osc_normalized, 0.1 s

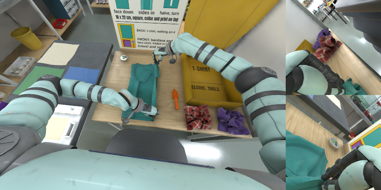R 595 -14 895, 4 10 -99, 43 90 11, 0, tips 12 30 106, 20 40 105, 3 42 106. L 273 -22 829, 0 -21 -98, -1 98 -21, 0, tips 12 -32 106, 18 -42 105, 4 -43 106. Base. Head 7 55. Camera 129 8 1346, 45 7 -89, 12 -99 -2

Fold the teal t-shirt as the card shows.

[-0.003, 0.043, -0.005, 0.014, 0.003, 0.014, 1.00, 0.000, 0.000, 0.000, 0.000, 0.000, 0.000, 0.000, 0.000, 0.000, -0.002, 0.024, -0.002, -0.014, 0.000, 0.000, 1.00, 0.000, 0.000, 0.000, 0.000, 0.000, 0.000, 0.000, 0.000, 0.000, 0.000, 0.000, 0.000, 0.000, 0.000]
